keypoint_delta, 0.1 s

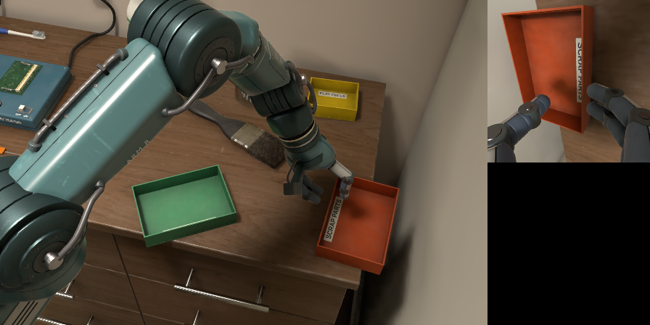R 145 726 514, 43 89 -14, -84 45 29, 33, tips 0 -24 122, 10 23 123, -10 23 123. Camera 802, 0 78 62, 100 -1 0

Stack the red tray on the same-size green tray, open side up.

R501510500489505504510494497t500507500i500494500m500494500
